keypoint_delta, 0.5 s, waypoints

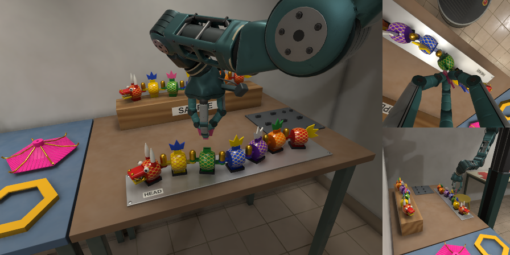R 24 271 489, 0 100 -1, -93 0 -37, 2, tips 0 -8 152, 11 6 153, -6 4 152. Base. Camera 1187, -2 47 88, 100 5 0

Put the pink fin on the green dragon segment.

R501516501496499499504499502t500506497i487492493m509495494 B500500500
